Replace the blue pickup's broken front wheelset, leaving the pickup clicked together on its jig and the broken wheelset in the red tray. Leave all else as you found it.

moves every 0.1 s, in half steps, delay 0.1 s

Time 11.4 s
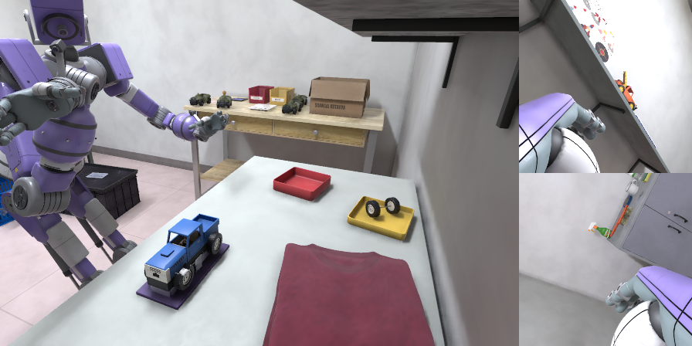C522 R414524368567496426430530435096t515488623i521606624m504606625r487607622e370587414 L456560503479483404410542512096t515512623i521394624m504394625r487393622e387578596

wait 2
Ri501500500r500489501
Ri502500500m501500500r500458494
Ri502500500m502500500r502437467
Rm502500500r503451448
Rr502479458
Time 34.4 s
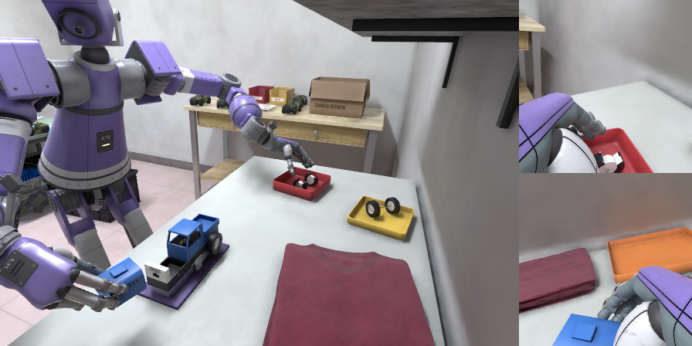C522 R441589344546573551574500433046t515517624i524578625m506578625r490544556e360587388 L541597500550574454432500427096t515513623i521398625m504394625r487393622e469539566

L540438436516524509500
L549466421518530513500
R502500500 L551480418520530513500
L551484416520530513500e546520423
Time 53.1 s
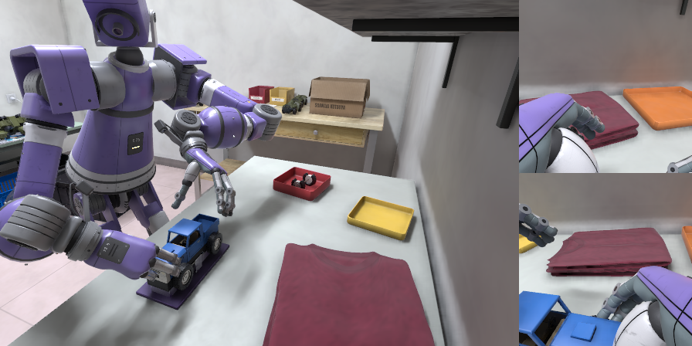C522 R453601371524578558592500462046t517517624i524578626m506577625r490544556e371596398 L470581391486576437409515538096t516513623i521395624m504394625r487393622e505556485

R500524500 L519526470497498484500
R500526502 L508532486499500492500
R500530502 L503532495e496510501
R501534504 L504526497
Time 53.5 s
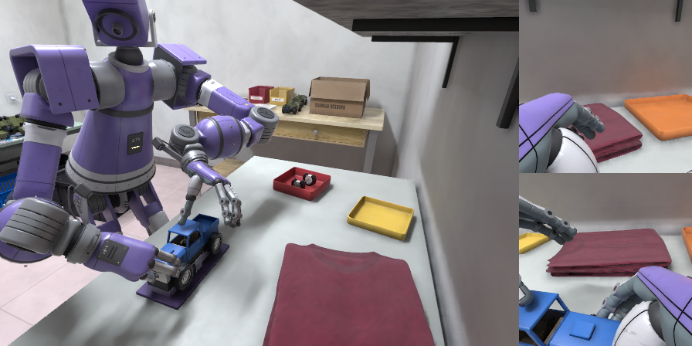C522 R453602371525578558593498462046t519517624i525577625m507577625r490544556e370596398 L474586385495576436411526537096t516513623i521394624m504394625r487393622e503558482

R501534504 L502522498t498499500
Lt494499500
L499516494t491499500
Lt489499500
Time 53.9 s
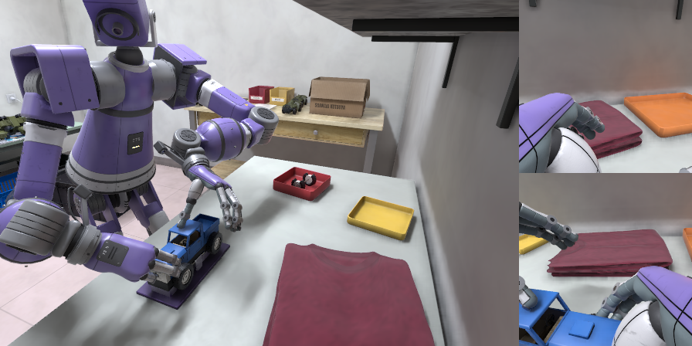C522 R453602371525578558593497463045t520517624i525577625m508577625r490544556e370596398 L474587385494576435411525538096t523513623i521395624m504394625r487393622e503558483

Lt487499499
R500524502 Lt486499499
R500512500 Lt485499499
R500504500 Lt487499499
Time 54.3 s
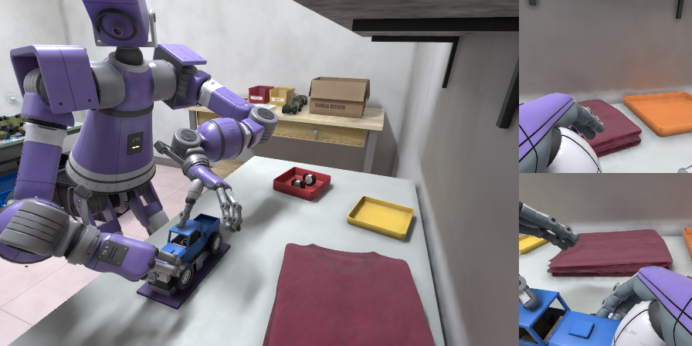C522 R453602371525578558593498463045t520517624i525577625m508577625r490544556e370596398 L474587385493576435410524538096t521512623i521395624m504394625r487393622e503559483

R500496500 Lt487499499
R500494500 Lt485498499
hold
Lt484497499
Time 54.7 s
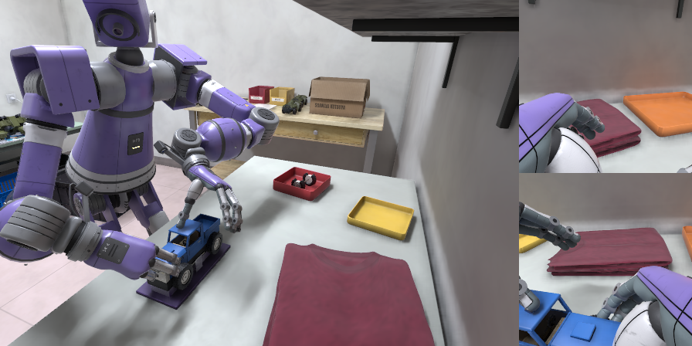C522 R453601371524578558592500462046t517517625i524577625m506577625r490544556e370596398 L474587385493576435410523538096t521514622i521395624m504394625r487393622e503559483

Lt484496499
Rt503537489i498481496m500482494 Lt483496499
R502500498t501518497i499491499m500491498 Lt484496499
Rt500499500i501500500m499500500 Lt485495499
R500502498i500501500m500501500 Lt486495500
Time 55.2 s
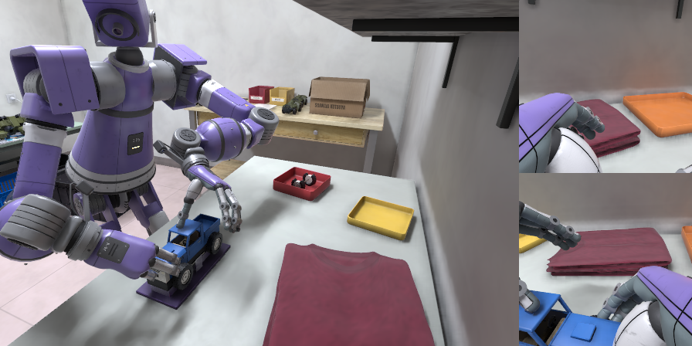C522 R453601371524578558592500462046t517516625i524578625m506577625r490544556e370596398 L474587384493576435410523537096t519514622i521395624m504394625r487393622e503558483

R500502498t500499500i500502500m500502500 Lt487494500
Rt500499500i500502500m500502500 L504510501t489494500
Rt500498500i500503500m500503500 L504500501
Rt499492499i500508500m500508500r500498504 L504488501t492495500
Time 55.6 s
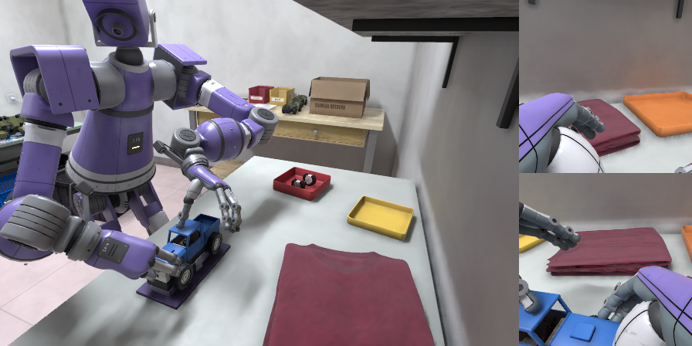C522 R453601371524578558592500462051t517513625i524580626m506580625r490544556e370596398 L474587385493576435410523537096t519512623i521395624m504394625r487393622e503559482

Rt499489500i500512500m500512500r500499505 L503476504t494496500
R499490496i500508500m500508500r500499505 L498468513502500500500t498499500
R494472489t499496500i500502500m500503500r500499505e510494486 L492466526507500505500t501503500e513476504
R484456476502500500500r500499504 L488470539510500510500e514476510
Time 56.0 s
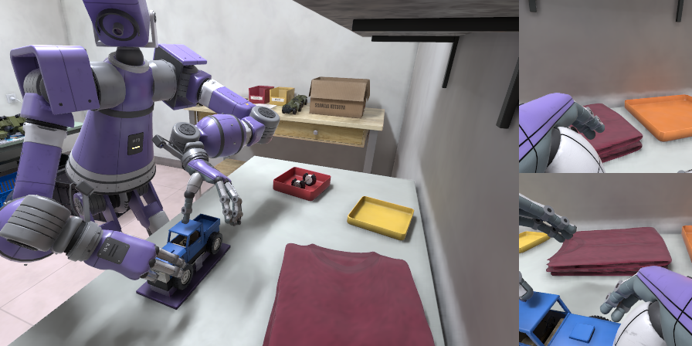C522 R453600371524578558592500462072t516503625i524591626m506590625r490542561e370596397 L474583386494577436410524537096t511508622i521395624m504394625r487393622e504557482

R470448465504500499500r500499504 L486474547513498514500t502503500e515482516
R460446456506500497500r500499502 L486478547513498516500e511488516
R453450453508500497500 L487482543513500514500e511488514
R458458458508500497500 L490486534510500510500
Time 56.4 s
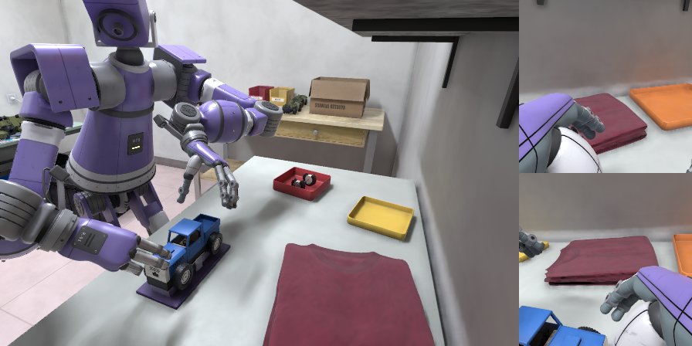C522 R448590364525576559592500462072t515503624i524590626m506590625r490541566e371592391 L471577395487581442408513538096t513512623i521395624m504394625r487393622e507553485

R468470469506500499500e483478474 L494490523507500507500t501500500
R483484483504500499500e483482483 L496494513t502500500
L499498506502500502500
R498500500 L500502502
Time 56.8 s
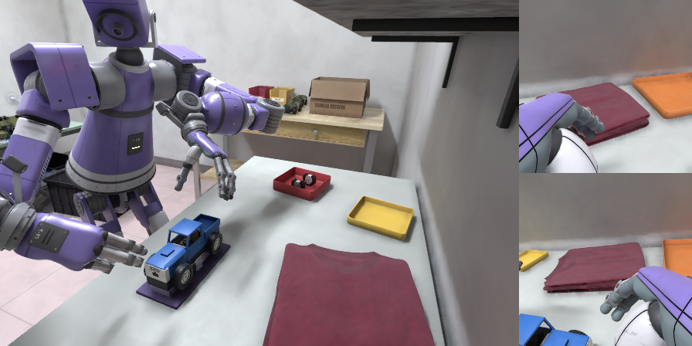C522 R441583357526573563592500461072t515503624i524590626m506590626r490540566e367587385 L469574401483583446408506538096t514512623i521394624m504394625r487393622e508551487

hold
hold
hold
hold
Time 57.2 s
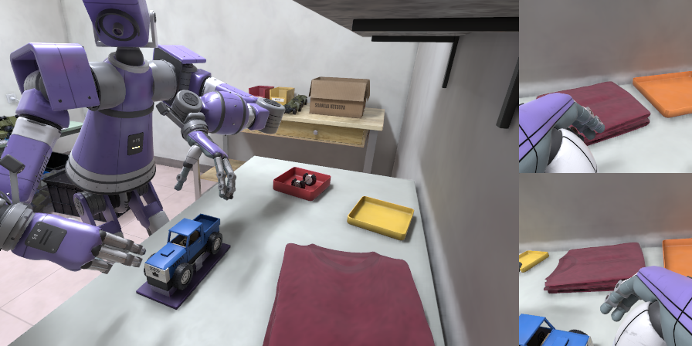C522 R440583358526573563592500461072t515503624i524590626m506590626r490540566e367587385 L469575401483583447408505538096t515512623i521394624m504394625r487393622e508551487

hold
hold
hold
hold
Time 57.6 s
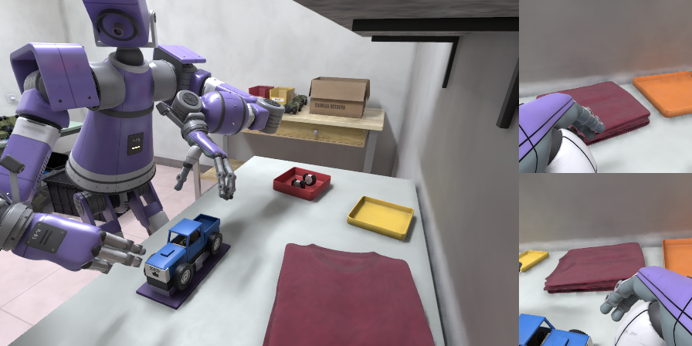C522 R440583358526573563592500461072t515503624i524590626m506590626r490540566e367587385 L469575401483583447408505538096t515512623i521394624m504394625r487393622e508551487

hold
hold
hold
hold
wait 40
done
